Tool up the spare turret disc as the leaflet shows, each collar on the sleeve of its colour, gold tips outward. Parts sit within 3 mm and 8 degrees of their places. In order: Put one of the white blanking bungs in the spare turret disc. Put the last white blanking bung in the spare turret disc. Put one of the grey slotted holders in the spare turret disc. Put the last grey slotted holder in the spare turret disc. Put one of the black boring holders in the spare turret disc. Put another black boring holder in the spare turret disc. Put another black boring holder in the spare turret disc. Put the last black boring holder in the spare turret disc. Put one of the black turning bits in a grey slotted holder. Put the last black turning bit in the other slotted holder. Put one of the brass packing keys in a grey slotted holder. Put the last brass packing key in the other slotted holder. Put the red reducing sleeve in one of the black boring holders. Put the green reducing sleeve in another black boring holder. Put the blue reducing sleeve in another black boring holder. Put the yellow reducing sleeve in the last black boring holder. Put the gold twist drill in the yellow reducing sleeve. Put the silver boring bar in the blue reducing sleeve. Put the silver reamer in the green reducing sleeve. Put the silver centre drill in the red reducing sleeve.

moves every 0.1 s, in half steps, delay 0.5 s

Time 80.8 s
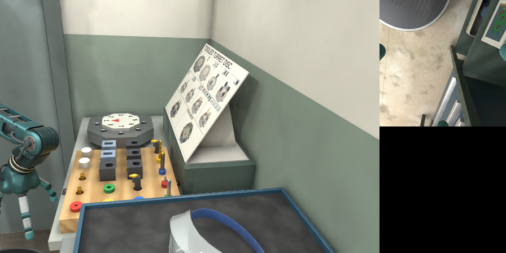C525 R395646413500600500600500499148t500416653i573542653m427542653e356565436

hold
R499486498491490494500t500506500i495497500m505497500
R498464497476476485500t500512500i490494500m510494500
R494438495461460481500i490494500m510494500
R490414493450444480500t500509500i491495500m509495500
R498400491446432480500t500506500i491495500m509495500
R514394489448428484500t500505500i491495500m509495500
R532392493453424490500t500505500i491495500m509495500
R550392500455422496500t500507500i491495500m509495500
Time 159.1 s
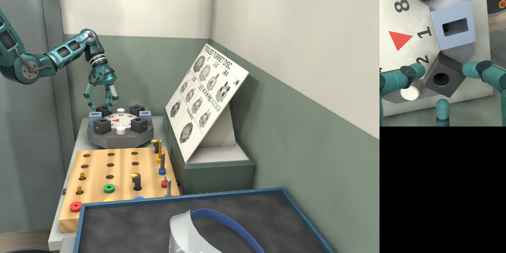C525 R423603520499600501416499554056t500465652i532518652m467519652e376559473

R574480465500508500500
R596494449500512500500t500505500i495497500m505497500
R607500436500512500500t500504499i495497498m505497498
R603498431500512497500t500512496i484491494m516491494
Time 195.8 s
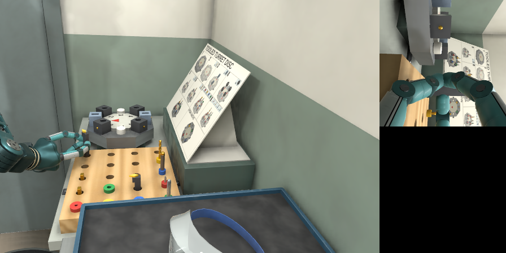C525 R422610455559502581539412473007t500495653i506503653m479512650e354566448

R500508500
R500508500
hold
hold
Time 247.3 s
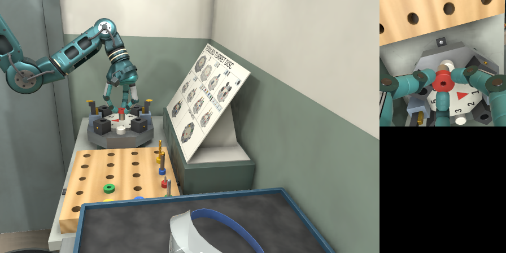C525 R447590483495600503415494552023t500481652i518510652m482510652e385561458

R441518561500494497500
R465528533500496500500
R487522512
R497508502
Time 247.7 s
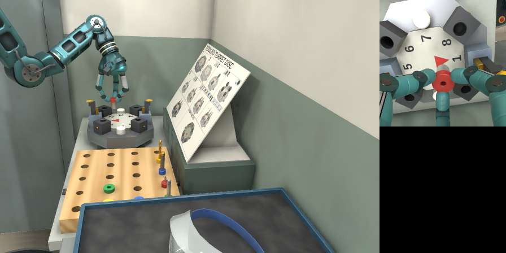C525 R434590507498600501411498546023t500481652i518510652m482510652e381560468

hold
hold
hold
hold
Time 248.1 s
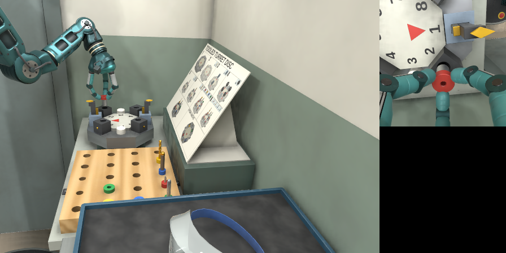C525 R423595519500600499409500542023t500481652i518510652m482510652e376559473

R502500499
R502504499501500502500
R502510499502500503500
R502512499i484492492m516492492
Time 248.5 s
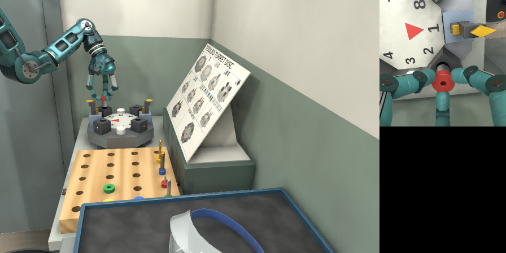C525 R423595519500600500409500542023t500481652i518510652m482510652e376559473

R500510500
R500508500
R500510500
R500510500
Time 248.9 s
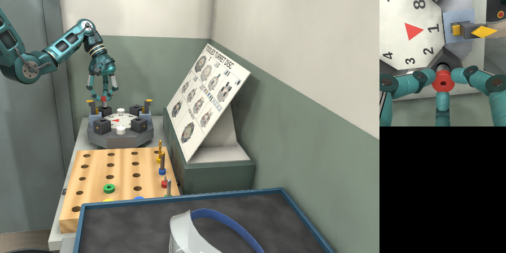C525 R423596519499600501409499542023t500481652i518510652m482510652e376559473

R500510500m516492492
R500510500m516492492
R500510500t500510496i484492492m516492492
R500510500i484492492m516492492
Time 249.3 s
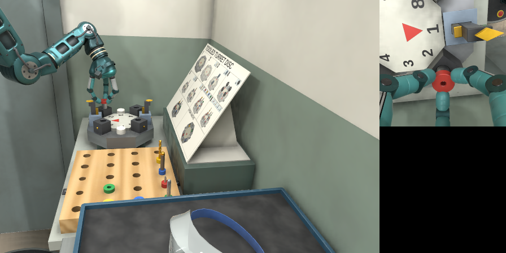C525 R424598519498600501409498542023t500481652i518510652m482510652e376560472

R500510500i484492492m516492492
R500510500t500511495i484492491m516492491
R500506500i484492491m516492491
R500502500i484492492m516492492
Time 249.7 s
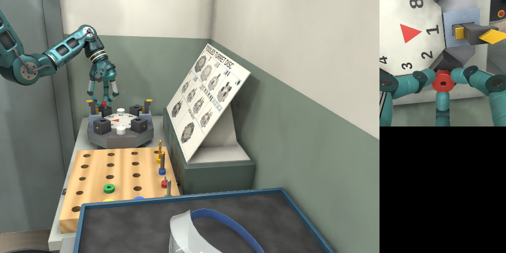C525 R424600519498600501409498542023t500481652i518510652m482510652e376560472

Ri484492492m516493492
Ri484492492m516493492
Ri484492492m516493492
R500500500500498500500t500506498i492496497m508496497
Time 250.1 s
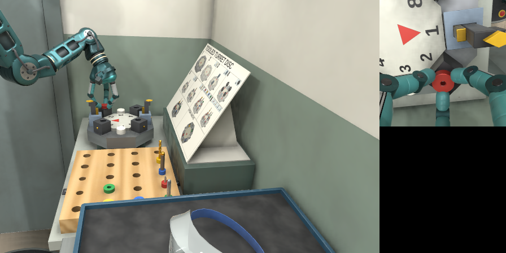C525 R424603519498600501409498542023t500480652i518510652m482510652e375560471

Rt500499500i499500500m501500500
R499500498500498500500i501500500m499500500
Rt500498500i501501500m499501500
R500490500t500498499i502501499m499501499
R500468500t500497500i502501500m498501500
R508450491t500497500i503502500m497502500
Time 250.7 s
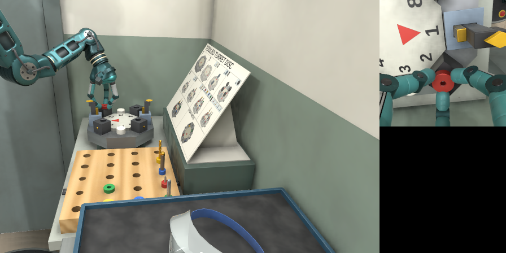C525 R424603519499600501409498542024t500480652i518510652m482510652e375560471

R525442477500500503500t500497500
R550454453501502504500t500497500
R571478428502502506500i502501500
R578496407502502506500m499501500
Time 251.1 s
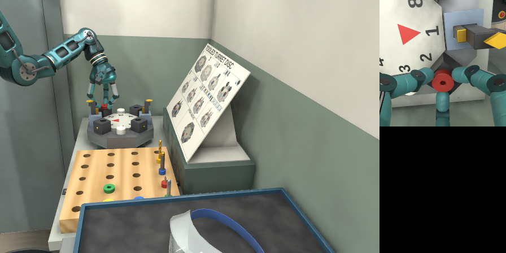C525 R424602519498600501409498541028t500478652i520511652m480511652e375560471

R574502398501502504500
R566500394502502503500
R559498392501504502500
R552500389500504500500
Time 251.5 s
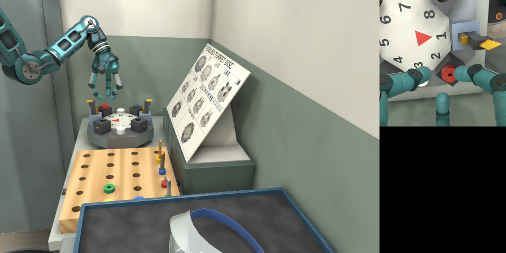C525 R429592514497600502409497542035t500474652i522513652m478513652e379559471

R546502387
R538500383500504497500
R531498380
R522500379499504496500
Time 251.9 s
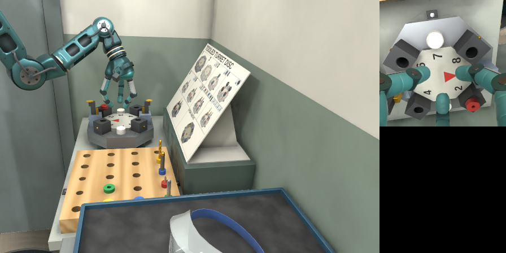C525 R444591492493600504410492543037t500473652i524514652m477513652e385560462

R514500378498504494500
R505506379496504495500
R498514380495506496500
R493530383495506496500
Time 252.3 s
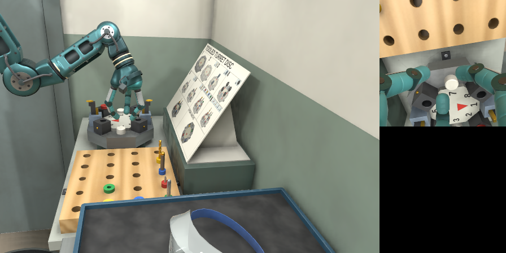C525 R454591467493600505411491545038t500473652i524514652m477514652e387561453

R488550392495506494500
R486572414495506494500
R488592440495506496500
R491592464
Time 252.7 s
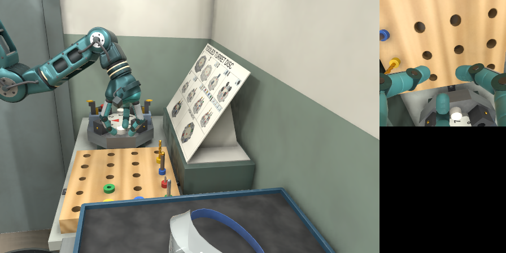C525 R457592440496600504412494548038t500473652i524514652m476514652e385562444

R495574486
R499546498
R498520501
hold
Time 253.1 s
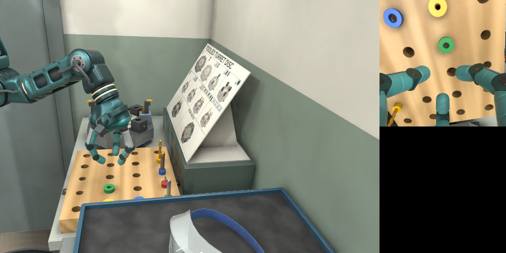C525 R454602417499600502414498552038t500473652i524514652m476514652e378564439

hold
hold
Rt500504500i496498500m504498500
hold
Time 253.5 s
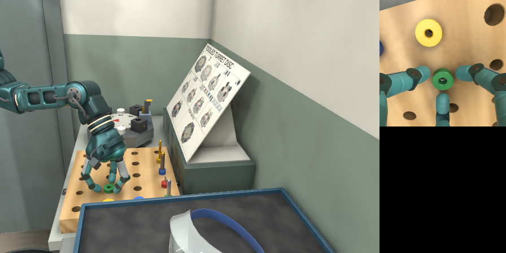C525 R453617412499600501415499553038t500473652i524514652m476514652e375565439

hold
Rt500504500i496498500m504498500
Ri496498500m504498500
Rt500504500m504498500
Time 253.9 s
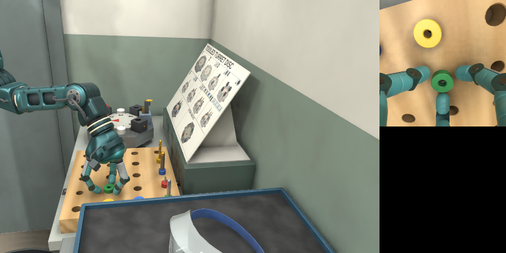C525 R453618412500600500415500553037t500473652i524514652m477514652e374565439

Rt500499500i496498500m500500501
Rt500504498i495497497m505497497
Rt500509496i489494494m511493494
Rt500514494i484491491m517490491
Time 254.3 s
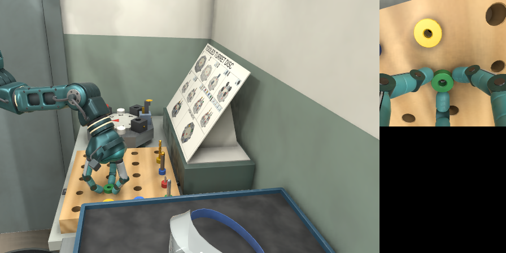C525 R453618412500600500415500553027t500478652i519511652m481511652e374565439

R500488500i485491492m515491492
R500466500t500512495
R501442502
R504424505
R512414523
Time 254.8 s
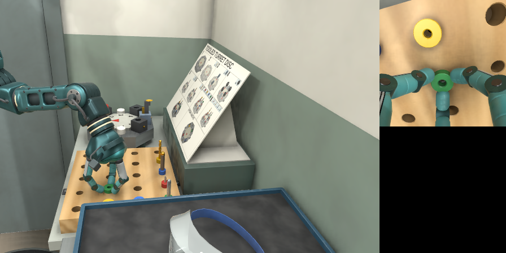C525 R453618412500600500415500553023t500480652i517510652m483510652e374565439

R524408552504500502500
R532424583505500504500
R538452609504500505500
R534476624504500505500
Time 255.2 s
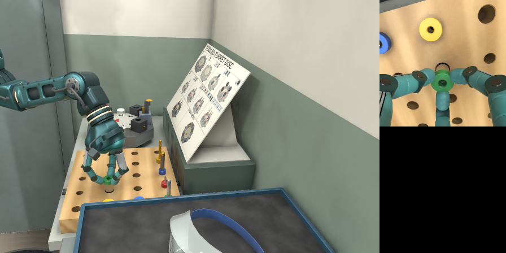C525 R453609413500600500415500553023t500480652i517510652m483510652e375565439

R526492630
R516498630501502502500
R509498630
R500498632
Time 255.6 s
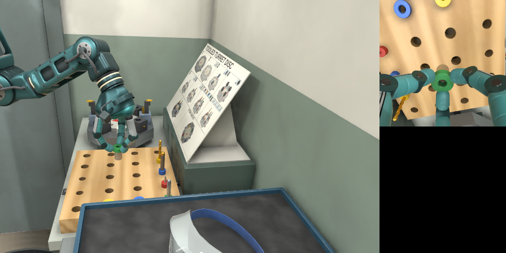C525 R458592426499600502415498553023t500480652i517510652m483510652e383563440

R490500632500502500500
R484500629499502498500
R475500628498500497500
R474508606498500497500
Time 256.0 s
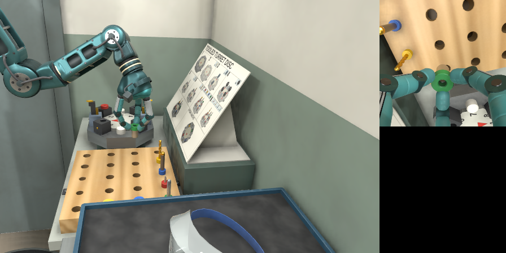C525 R464591454497600503416496554023t500480652i517510652m483510652e391560448

R480524570498502497500
R488528534
R496514511
hold
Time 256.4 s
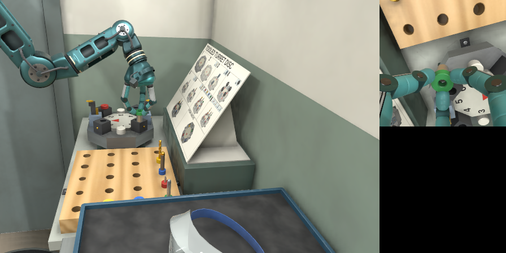C525 R463591483498600502416497555023t500480652i517510652m483510652e395557461

hold
hold
hold
R499502498
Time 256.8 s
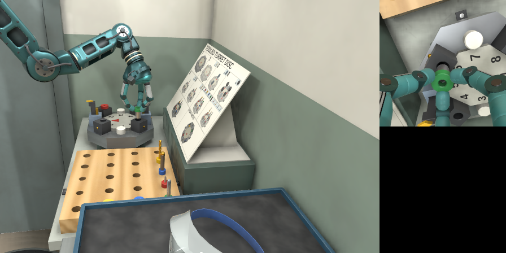C525 R459595496500600500417500555023t500480652i517510652m483510652e393555468

R499506498500498497500
R500508500
R500510500
R499512498
